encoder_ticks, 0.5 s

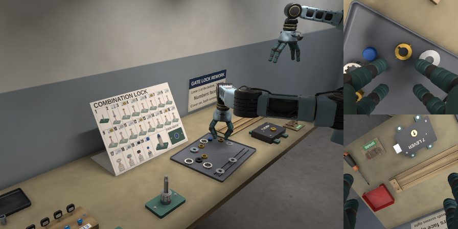R joints 146 33 -125 82 133 -98 -26, 471 -200 378, 0 0 -100, 44 90 0, 112, tips 19 -66 131, 19 66 131, -19 66 131, -19 -66 131. L joints 86 28 -98 73 -90 80 -100, 556 149 49, -1 0 -100, -82 -57 1, 31, tips 19 24 131, 19 -23 131, -19 -24 131, -19 24 131. Torso joints 657. Base. Camera -143 1153 660, 66 -64 -39, -69 -72 2
3709,2421,626,2981,3567,930,1755,112,19,-66,131,19,66,131,-19,66,131,-19,-66,131,3029,2371,936,2882,1021,2961,908,31,19,24,131,19,-23,131,-19,-24,131,-19,24,131,657,0,0,2048

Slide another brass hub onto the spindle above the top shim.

3708,2421,627,2981,3567,930,1755,112,19,-66,131,19,66,131,-19,66,131,-19,-66,131,3023,2356,935,2871,1018,2953,909,32,19,24,131,19,-24,131,-19,-23,131,-19,25,131,657,0,0,2048
